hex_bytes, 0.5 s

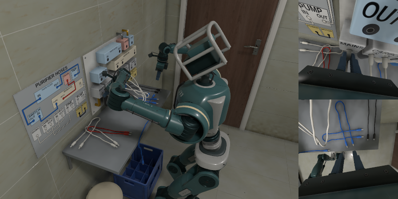R 67 710 1334, -16 99 5, 22 -1 97, 28. L -255 724 1133, -59 77 24, 38 1 92, 13. Base. Camera 1763, 1 56 83, 100 -1 0

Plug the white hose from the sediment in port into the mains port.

800800800800800800BF47927FE7A7800800800FFF8047FF7FF
